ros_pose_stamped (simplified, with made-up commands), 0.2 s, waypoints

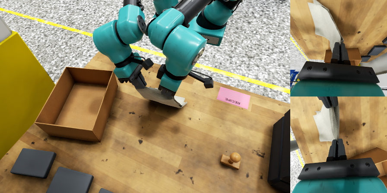R 806 6 167, 5 46 -88, 100 -5 3, 3. L 813 112 184, 3 -18 -98, 100 -5 4, 3. Camera 1165 209 671, -51 -27 -82, -39 92 -5
right_pose: {position: {x: 0.8057, y: 0.0061, z: 0.1670}, orientation: {x: -0.701, y: -0.672, z: -0.185, w: 0.153}}
right_gripper: {position: 0.0031}
left_pose: {position: {x: 0.8126, y: 0.1116, z: 0.1837}, orientation: {x: 0.723, y: 0.685, z: -0.049, w: 0.076}}
left_gripper: {position: 0.0025}

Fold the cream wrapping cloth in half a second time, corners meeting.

right_pose: {position: {x: 0.8196, y: 0.0053, z: 0.2090}, orientation: {x: -0.700, y: -0.675, z: -0.207, w: 0.110}}
right_gripper: {position: 0.0005}
left_pose: {position: {x: 0.8265, y: 0.1110, z: 0.2226}, orientation: {x: 0.726, y: 0.676, z: -0.028, w: 0.122}}
left_gripper: {position: 0.0000}
